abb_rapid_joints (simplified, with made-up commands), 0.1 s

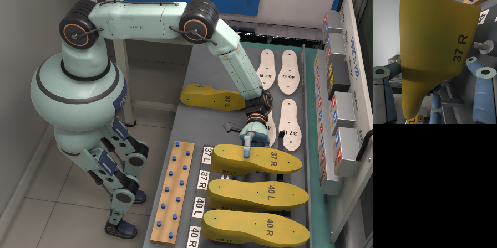R joints 4 66 76 -90 84 -13, 548 -293 127, -3 -100 -8, 31 7 -95, 80, tips 0 -61 146, 53 32 148, -16 15 145. Torso joints 287. Base. Camera 484 -1076 1137, -11 67 -74, 99 17 0
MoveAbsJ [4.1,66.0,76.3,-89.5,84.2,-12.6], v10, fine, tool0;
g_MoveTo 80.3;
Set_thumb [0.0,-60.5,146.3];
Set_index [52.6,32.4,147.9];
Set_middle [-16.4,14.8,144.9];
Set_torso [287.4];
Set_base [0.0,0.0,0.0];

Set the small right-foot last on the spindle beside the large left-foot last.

MoveAbsJ [4.1,67.2,74.7,-89.5,85.0,-11.3], v80, fine, tool0;
g_MoveTo 64.8;
Set_thumb [0.0,-29.1,142.7];
Set_index [37.4,9.3,146.2];
Set_middle [-7.3,-10.6,134.4];
Set_base [0.0,0.1,0.0];
